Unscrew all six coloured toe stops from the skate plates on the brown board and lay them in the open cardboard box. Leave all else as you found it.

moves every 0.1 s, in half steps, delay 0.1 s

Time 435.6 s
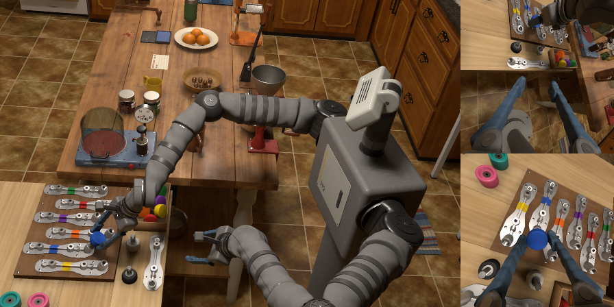C541 R430833523443583500448464578046e510743585 L505809500448570548527460588053e570736396

R502492500580382501500e500486498
R502492500558416501500
hold
hold
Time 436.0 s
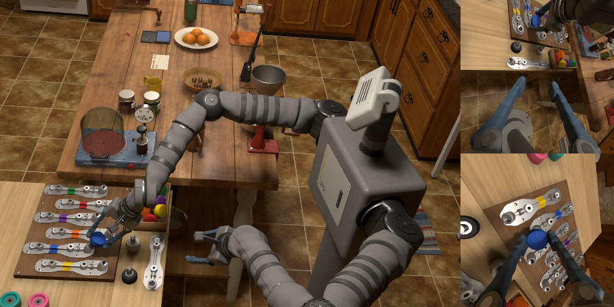C541 R430833523443582500419443516046e510741584 L505809500448570548527460588053e570736396

hold
R502492500500498500500
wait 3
R502492500498502500510
R502492500492512499500
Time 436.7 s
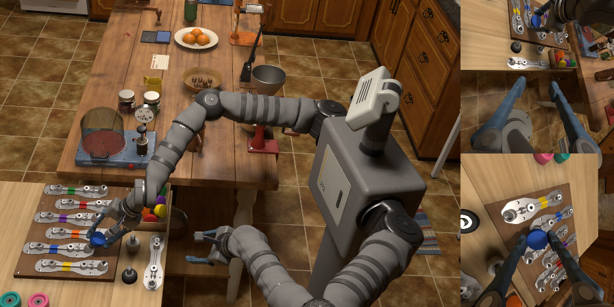C541 R430833523443582500419443511046e510741584 L505809500448570548527460588053e570736396

R502492500468546499500
R502494500442582499500
R502496500422610499500
R502508500414620498500e499510506
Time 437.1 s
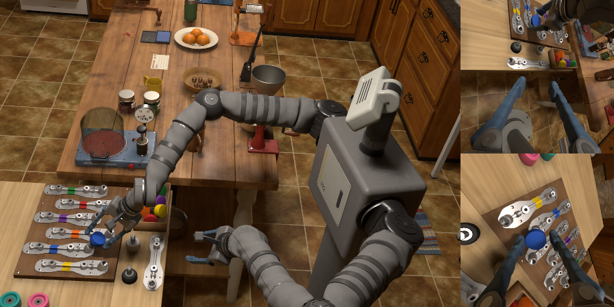C541 R430832523443582500424447537056e510741585 L505809500448570548527460588053e570736396

R502506500412624498500e500508504
R500502500412626498500e500508504
R500504500412626498500e499512506
R500504500412626498500e499512506
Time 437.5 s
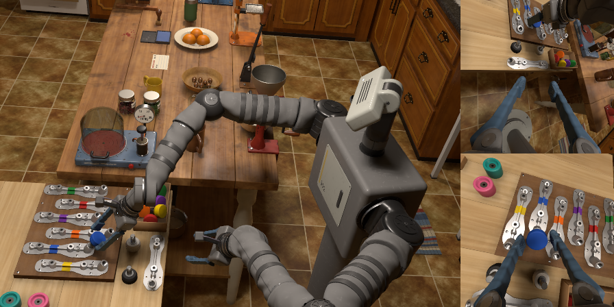C541 R430832523443582499474483595056e510743586 L505809500448570548527460588053e570736396

R500502500412626498500e499512506
R500502500412626498500e499512506
R500502500412626498500
R500502500412624498500
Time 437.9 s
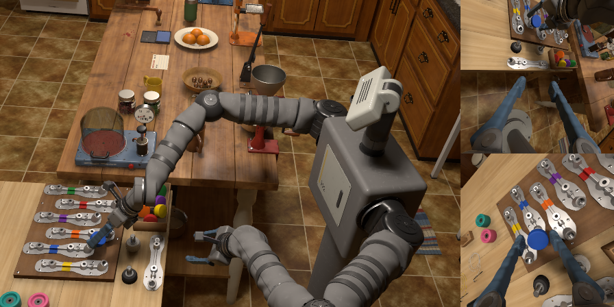C541 R430833523443582499545532583056e510745587 L505809500448570548527460588053e570736396

R498500500412624498500
R498502500414626498500e499514506
R500502500414626498500e500512502
R500500498414626500500e500512504
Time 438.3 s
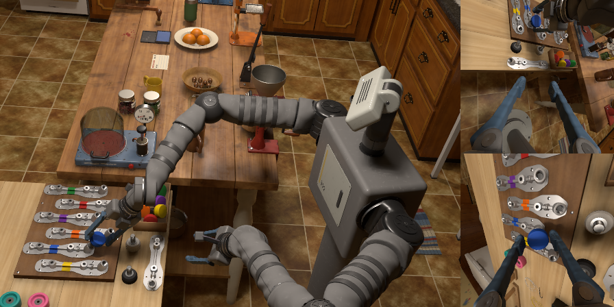C541 R429833523443582498582557509056e510748589 L505809500448570548527460588053e570736396

R500500500412626500500e499514506
R500500500412626498500e501516506
R500500500412626498500e501516506
R500500500412626498500e501518506
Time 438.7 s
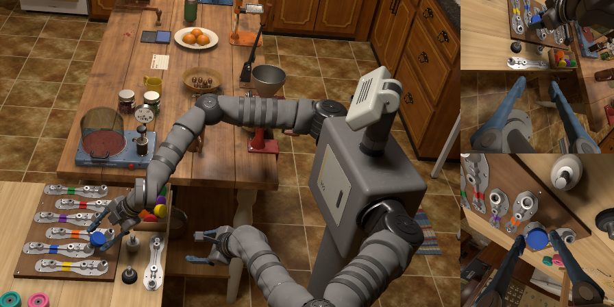C541 R430833523442582499557539428056e510750589 L505809500448570548527460588053e570736396

R500500502412626500500e501518506
R500502502412626500500e501518506
R500500500412624500500e501518506
R500500500412624500500e502520504
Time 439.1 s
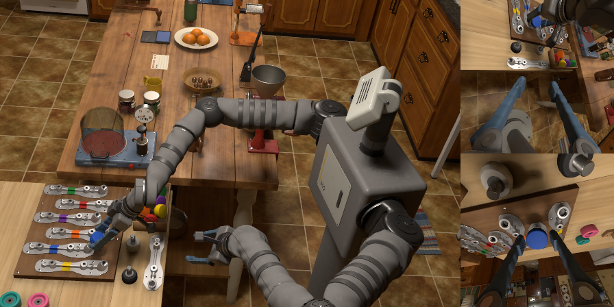C541 R429833523442581500489492401056e510753590 L505809500448570548527460588053e570736396

R500500500412624498500e502520504
R500500500416618499500e502520502
R500500500440586499500
hold
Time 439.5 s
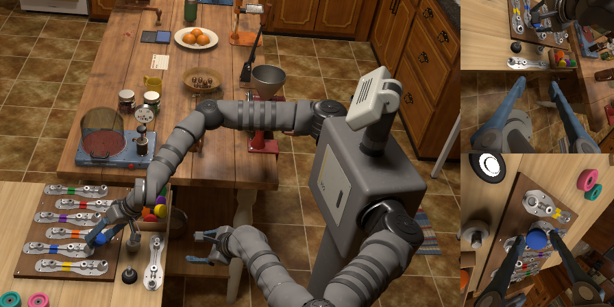C541 R429833523442582500431451447056e510756591 L505809500448570548527460588053e570736396

hold
hold
hold
hold
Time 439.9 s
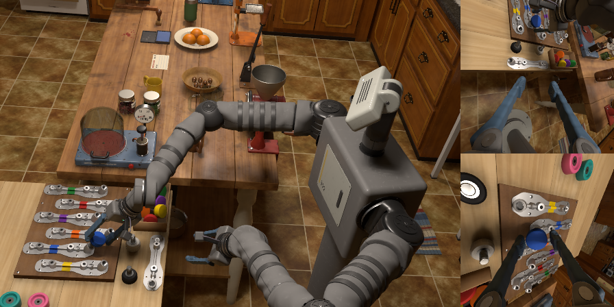C541 R430833523443582500422445470056e510757591 L505809500448570548527460588053e570736396

R500500500502498500481
R500500500504494500500
R500500500510486501500
R500500500520472502500
R500500500540442502500
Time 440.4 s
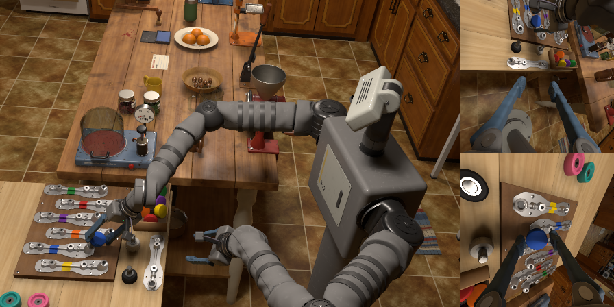C541 R430833523442582500424446464048e510757591 L505809500448570548527460588053e570736396

R498498500562410501500
R498498500578390501500e498478496
R498498500584380501500e499476494
R498498500586378502500e498476496
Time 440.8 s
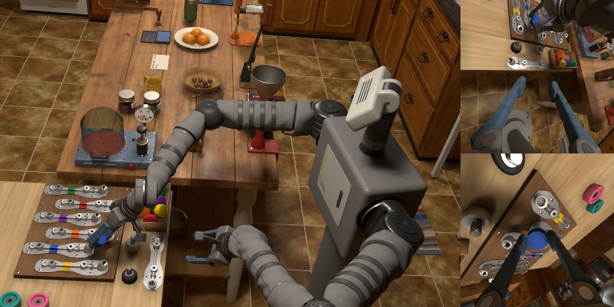C541 R430833523442582500455468417046e510756591 L505809500448570548527460588053e570736396

R498498500586376502500e498478496
R498498500586376502500e498480496
R500498500586376502500e498480496
R500498500586376502500e500482496
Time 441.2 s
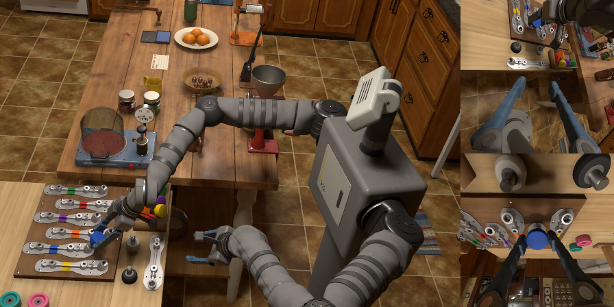C541 R430833523442582499524516404046e510752590 L505809500448570548527460588053e570736396

R500496500586376502500e500482496
R500496500586376502500e500482496
R500496500586378502500e501482494
R500496500586378502500e501482494
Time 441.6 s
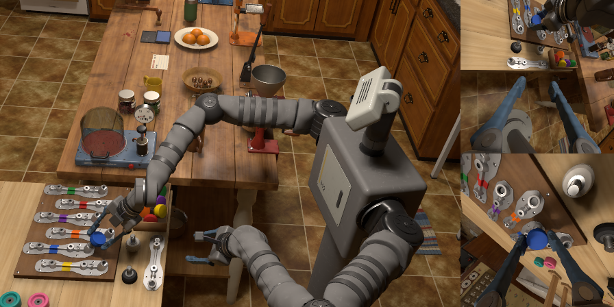C541 R430833523443582499576553462046e510749589 L505809500448570548527460588053e570736396

R500494500586376502500e501482494
R500494500586376502500e501482494
R500494500586376502500e501484494
R502494500586376502500e501484494
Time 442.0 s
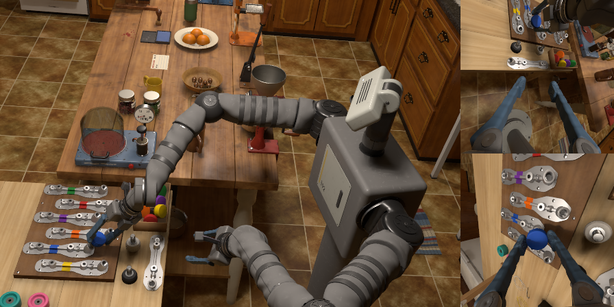C541 R430833523443582498572551547046e510746588 L505809500448570548527460588053e570736396

R502494500586376502500e501484494
R502492500586376502500e501484494
R502492500586376502500e501486494
R502492500586376502500e501486494
